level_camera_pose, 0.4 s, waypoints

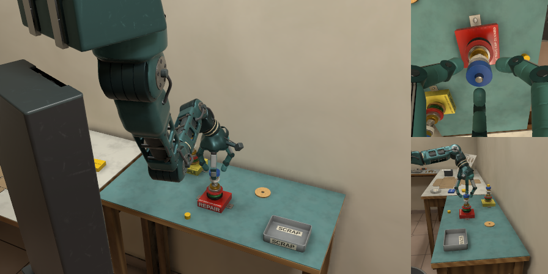R 16 814 1191, 0 100 0, -90 0 -43, 48, tips 0 -32 152, 28 16 152, -28 16 152. Base. Camera 949, -1 50 87, 100 2 0
R504703548500600500410500457048t500500500i500500500m500500500 B500500500

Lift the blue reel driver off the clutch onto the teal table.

R504704548500600500410500457040t500505500i496498500m503498500
